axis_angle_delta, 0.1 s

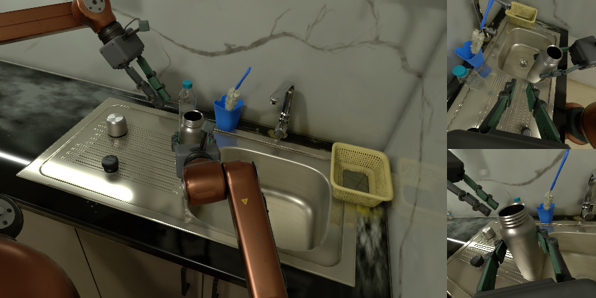R 567 373 177, 29 90 -33, 95 -30 0, 65. L 522 497 238, 45 -40 -80, -67 -75 -1, 28. Camera 310 -251 711, 38 67 -64, 89 -44 7

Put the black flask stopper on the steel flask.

right position: -3.7 4.1 0.3; rotation: 0.07 -0.05 1.00 5.0; gripper: 4.5
left position: -6.1 3.2 -2.1; rotation: 0.33 0.34 -0.88 12.2
